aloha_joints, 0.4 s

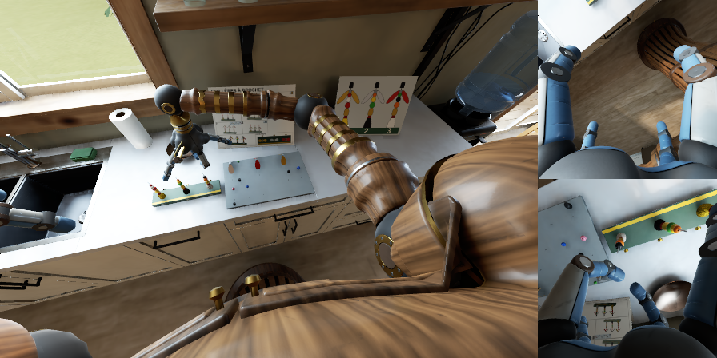R joints 12 76 -83 93 76 -97 56, 638 108 152, 0 1 -100, 92 39 0, 19, tips 0 -19 163, 146 0 158, 0 20 163, -146 0 158. L joints 100 102 -38 144 -39 107 -24, 265 360 484, 0 0 -100, 15 -99 0, 195, tips 0 110 179, 110 0 179, 0 -110 179, -110 0 179. Torso joints 428. Base. Camera 103 -18 749, 52 -17 -84, -30 -95 0
[1.738, 1.775, -0.665, 2.512, -0.686, 1.864, -0.412, 1.00, 0.000, 0.110, 0.179, 0.110, 0.000, 0.179, 0.000, -0.110, 0.179, -0.110, 0.000, 0.179, 0.208, 1.326, -1.445, 1.617, 1.326, -1.696, 0.974, 0.10, 0.000, -0.019, 0.163, 0.146, 0.000, 0.158, 0.000, 0.020, 0.163, -0.146, 0.000, 0.158, 0.428, 0.000, 0.000, 0.000]

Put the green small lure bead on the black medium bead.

[1.739, 1.774, -0.666, 2.512, -0.687, 1.866, -0.413, 1.00, 0.000, 0.110, 0.179, 0.110, 0.000, 0.179, 0.000, -0.110, 0.179, -0.110, 0.000, 0.179, 0.363, 1.278, -1.463, 1.634, 1.283, -1.688, 1.012, 0.10, 0.000, -0.019, 0.163, 0.145, 0.000, 0.158, 0.000, 0.020, 0.163, -0.145, 0.000, 0.158, 0.428, 0.000, 0.000, 0.000]
